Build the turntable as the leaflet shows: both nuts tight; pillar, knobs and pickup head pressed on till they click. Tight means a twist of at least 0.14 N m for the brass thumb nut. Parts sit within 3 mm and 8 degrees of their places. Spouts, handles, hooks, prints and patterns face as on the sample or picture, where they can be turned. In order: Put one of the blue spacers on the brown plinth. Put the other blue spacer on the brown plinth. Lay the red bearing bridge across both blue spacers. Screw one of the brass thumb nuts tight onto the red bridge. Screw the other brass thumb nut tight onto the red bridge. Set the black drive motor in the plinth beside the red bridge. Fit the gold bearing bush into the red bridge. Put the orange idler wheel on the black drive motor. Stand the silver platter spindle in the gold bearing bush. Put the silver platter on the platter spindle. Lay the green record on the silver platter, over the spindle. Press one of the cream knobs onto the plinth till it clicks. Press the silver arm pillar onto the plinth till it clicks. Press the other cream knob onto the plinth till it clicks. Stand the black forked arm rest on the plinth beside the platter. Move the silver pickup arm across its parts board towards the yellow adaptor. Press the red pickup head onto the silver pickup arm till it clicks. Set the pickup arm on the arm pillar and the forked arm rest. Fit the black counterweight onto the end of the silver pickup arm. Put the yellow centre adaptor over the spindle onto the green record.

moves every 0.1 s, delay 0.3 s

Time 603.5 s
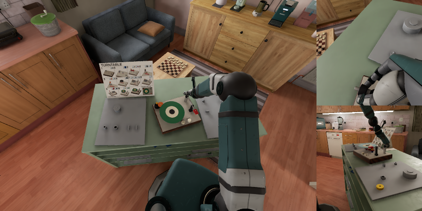C559 R552697399442569544581552526010t516529625i516562626m506545563e556577312 E532558

Rt499494499m500499505
Rt498497500i499504500m500500506
Rm500500506
Rt499501500m500500506
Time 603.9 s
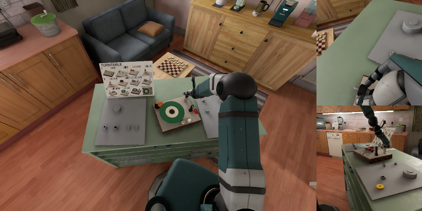C559 R552697399442569543581552525018t517524624i516569625m506545564e556577312 E532558

Rm500499504
R503495501m500500503
R508485503500502500500m500500502
R511478503
